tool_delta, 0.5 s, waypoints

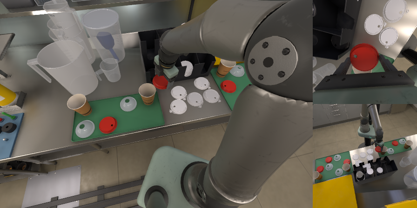R 32 499 424, -8 99 13, 57 15 -81, 88. Base. Head 20 60. Camera 672, 0 87 50, 100 0 0

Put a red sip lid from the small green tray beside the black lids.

R636399510508508546494 B500500500
